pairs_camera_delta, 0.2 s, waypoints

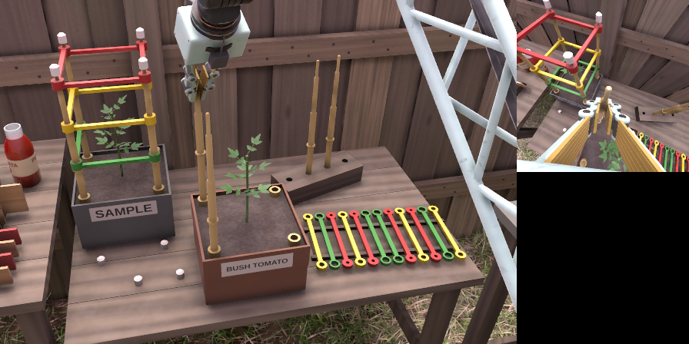R -138 -184 1174, -24 40 88, 90 -24 36, 11. Base. Camera 1000, 1 -81 -58

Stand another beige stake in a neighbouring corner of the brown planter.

position x=+0 y=+26 z=+19 grip=-11 | base forward=+0 left=+0 turn_left=+0.0
